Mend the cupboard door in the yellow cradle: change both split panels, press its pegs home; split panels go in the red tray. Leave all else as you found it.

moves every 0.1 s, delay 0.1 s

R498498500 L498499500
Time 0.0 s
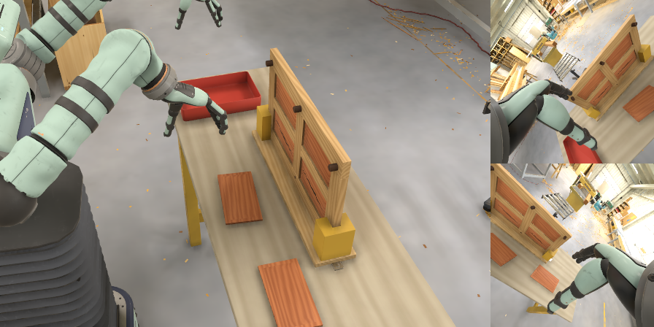C543 R472661439500600500598500517081t513490603i518589604m503590605e405648383 L467662543500600500402500483081t513510603i518411604m503411605e400654587

Lm500501500
L499498501i498500500m500516499
R499499501 L499498501i496500500m500537488
Li496500500m501548468
Li497500500m502537463
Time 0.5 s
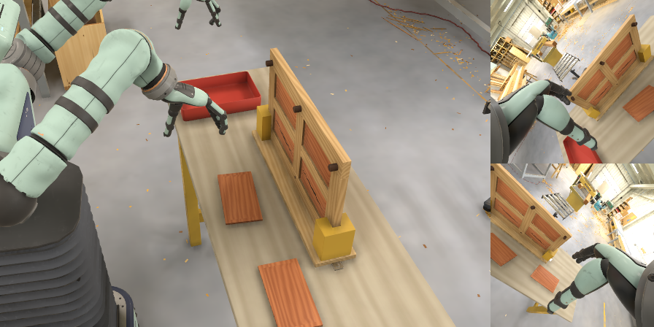C543 R472661439500600500598500517081t513490603i518589604m503590605e406648383 L467661543500600500402500483074t513510603i515411604m503437600e400654587

Lm501517472
hold
Lm500502494
Lm500500496
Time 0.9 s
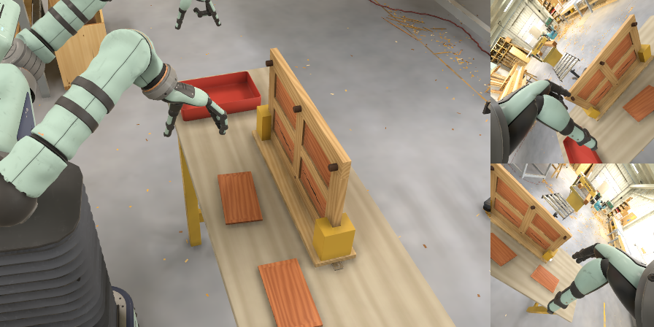C543 R472661439500600500598500517081t513490603i518589604m503590605e406648383 L467661543500600500402500483061t513511603i513411604m505464566e400654587

Rm500499500
Ri498500500m500484499
Ri496500500m500463488
Ri496500500m501452468
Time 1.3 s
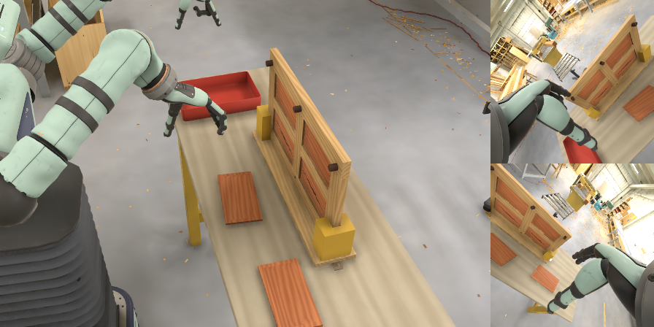C543 R472661439500600500598500517079t513490603i516589604m503573604e406648383 L467661543500600500402500483061t513511603i513411604m505463563e400654587

Ri497500500m502463463
Rm502483472
hold
Rm500498494
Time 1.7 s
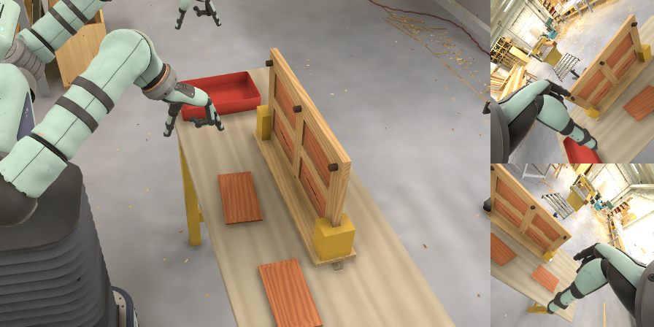C543 R472661439500600500598500517061t513490603i513589604m505537568e406648383 L467661543500600500402500483061t513511603i513411604m505463563e400654587

Rm500500496
hold
R498499504502500501500
R498501509505499502500
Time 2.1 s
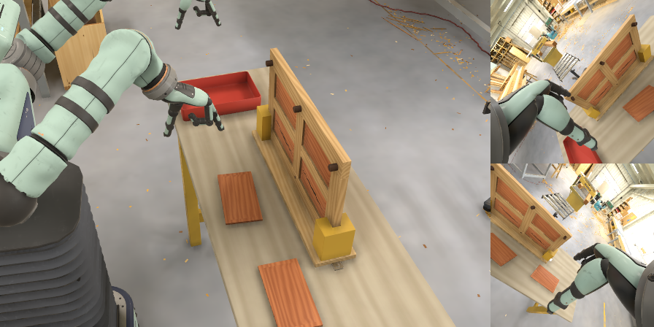C543 R472661439500600501598500517061t513489603i513589604m505537563e406648383 L467661543500600500402500483061t513511603i513411604m505463563e400654587

R499504515508498503500
R498506521511498505500
R497506526515499508500
R496506530519499510500
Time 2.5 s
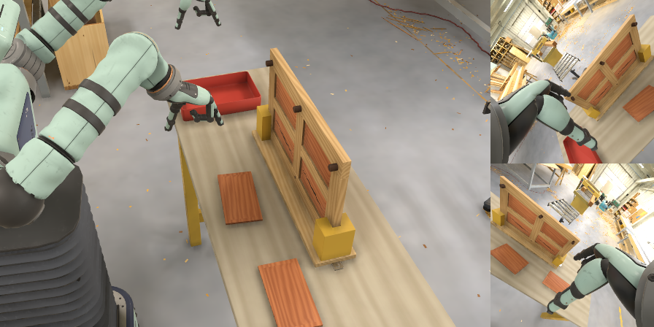C543 R472663447493599514598504520061t513489603i513589604m505537563e408650384 L467661543500600500402500483061t513511603i513411604m505463563e400654587

R495505535522499512500e511508504
R494503539526499516500e513509505
R493500541530501519500e515513504
R493494542533503523500e516516504
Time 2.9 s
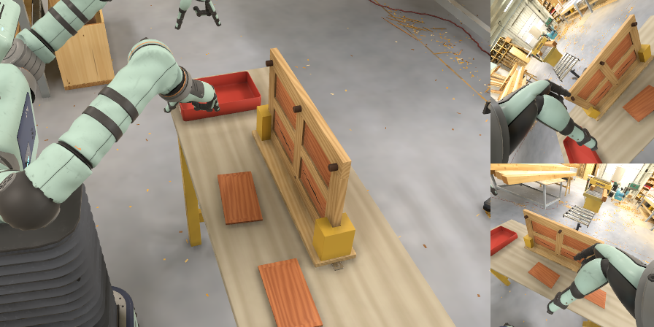C543 R469665466470580551595520525061t513489603i513589604m505537563e414654386 L467661543500600500402500483061t513511603i513411604m505463563e400654587

R495488540536504528500e517520504
R499482536539506533500e517524503
R505476529541509538500
R514472520542511543500
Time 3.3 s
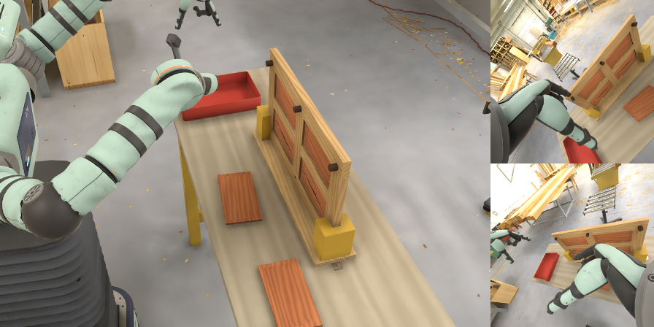C543 R468656483451520585581546535061t513489603i513589604m505537563e421663388 L467661543500600500402500483061t513511603i513411604m505463563e400655587

R524470509544511549500
R533472498544511554500
R541478488544510559500
R546489482543507564500e509535501
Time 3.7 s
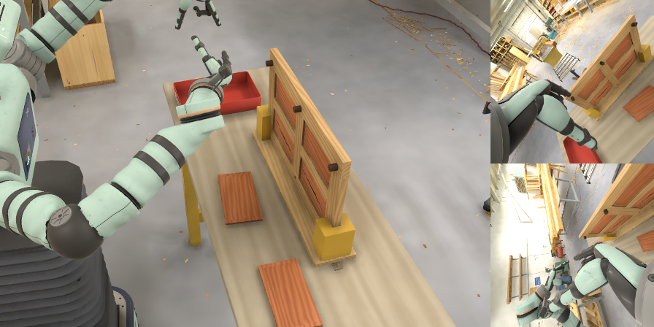C543 R481643484477445580547566558061t513489603i513589604m505537563e426674388 L467661543500600500402500483061t513511603i513411604m505463563e400654587

R549503477543504567500e508534502
R551520474543502570500e506535502
R550539474542500573500e504537502
R544557476541498574500
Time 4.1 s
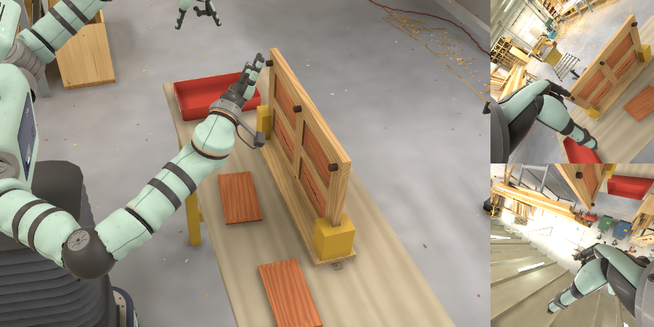C543 R506647472557425534492536593061t513489603i513589604m505537563e429688388 L467661543500600500402500483061t513511603i513411604m505463563e400654587

R536570479539498573500
R526572482533501569500e500530503
R516564485521504561500e502520506
R507549488506504548500e504509508
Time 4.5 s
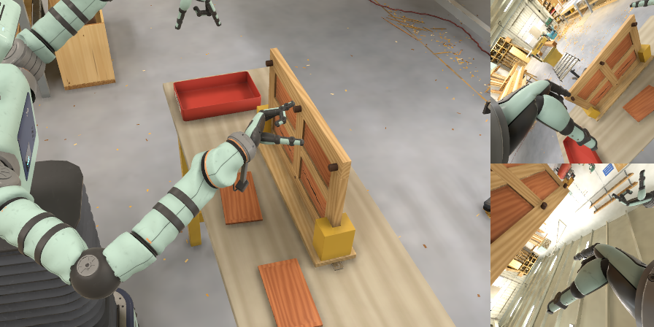C543 R522680462599506512490468594061t513489603i513589604m505537563e429702388 L467662543500600500402500483061t513511603i513411604m505463563e400654587

R499534489495503538500e507498510
R492528489490500533500e507496510
R486527488489497530500e507496510
R481528488490494529500e506497509
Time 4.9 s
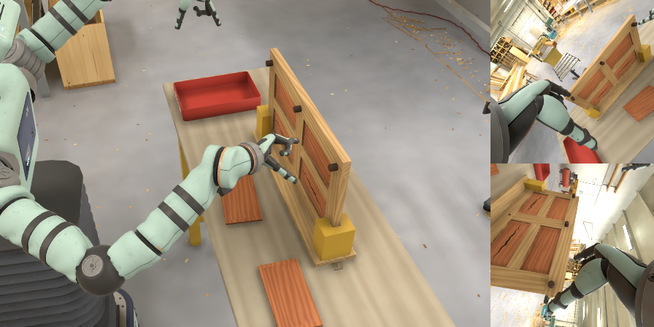C543 R521698457581559507510475596061t513489603i513589604m505537563e430704391 L467661543500600500402500483061t513511603i513411604m505463563e400654587

R476526488491492528500e505498508
R473521488492490526500e505499508
R473516488493489523500e505499508
R474512489493489519500e505499507
